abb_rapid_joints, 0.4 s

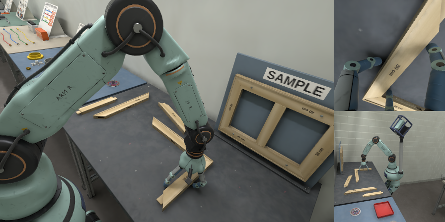R joints 27 34 112 5 26 -121, 386 -226 18, 0 -4 -100, 0 100 -4, 125, tips 0 -28 144, 79 46 142, -80 46 142. Torso joints 259. Base. Camera -4 -428 629, 61 55 -57, 71 -70 8
MoveAbsJ [27.4,33.6,111.5,4.6,26.0,-121.2], vmax, fine, tool0;
g_MoveTo 125.1;
Set_thumb [0.0,-28.0,144.2];
Set_index [79.5,46.0,141.6];
Set_middle [-79.5,45.9,141.7];
Set_torso [259.0];
Set_base [0.0,0.0,0.0];

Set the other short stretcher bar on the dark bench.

MoveAbsJ [26.9,28.8,111.7,3.8,30.4,-120.8], vmax, fine, tool0;
g_MoveTo 124.9;
Set_thumb [0.0,-28.5,145.3];
Set_index [79.3,46.1,141.7];
Set_middle [-79.8,46.0,141.5];
